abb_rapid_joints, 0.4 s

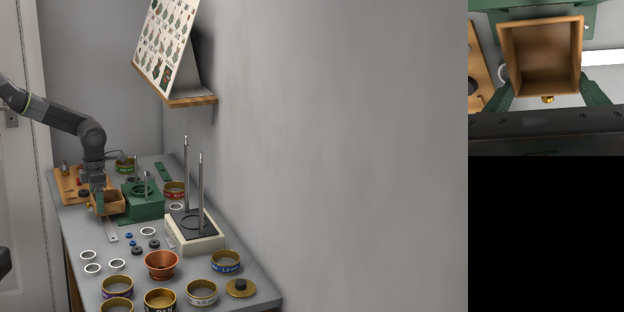R joints 55 26 94 0 60 0, 257 -389 55, 0 0 -100, -82 -58 0, 86. Torso joints 273. Base. Camera -1303 -1129 989, 89 18 -42, 21 -98 2
MoveAbsJ [54.6,26.0,93.9,0.1,60.2,0.2], vmax, fine, tool0;
g_MoveTo 86.5;
Set_torso [273.1];
Set_base [0.0,0.0,0.0];

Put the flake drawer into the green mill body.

MoveAbsJ [54.4,26.9,94.5,0.0,58.6,1.5], vmax, fine, tool0;
g_MoveTo 76.4;
Set_base [0.2,0.1,0.0];
